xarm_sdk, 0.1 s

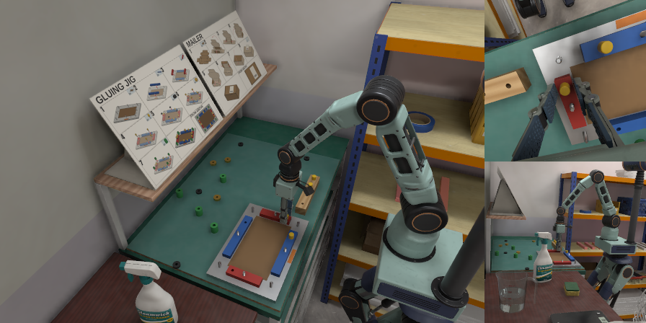R 430 -39 65, 1 0 -100, 6 100 0, 34. Base. Camera 186 829 1010, 34 -71 -62, -91 -41 -3
arm.set_servo_cartesian([430.2, -38.7, 64.6, 179.9, 0.4, 176.6])
arm.set_gripper_position(207)
base.move(0.0, 0.0, 0.0)

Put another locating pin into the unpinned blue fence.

arm.set_servo_cartesian([429.3, -42.7, 84.6, 179.9, 0.3, 176.7])
base.move(-0.1, 0.2, 0.0)
